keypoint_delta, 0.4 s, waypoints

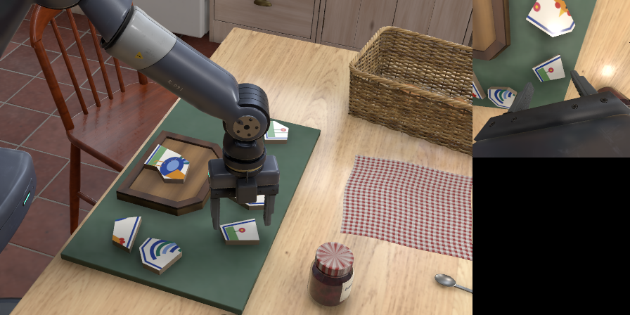R 36 784 799, 1 100 0, 99 -1 13, 77. Base. Camera 849, 2 63 78, 100 -3 0

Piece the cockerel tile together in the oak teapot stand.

R499532502 B500500500
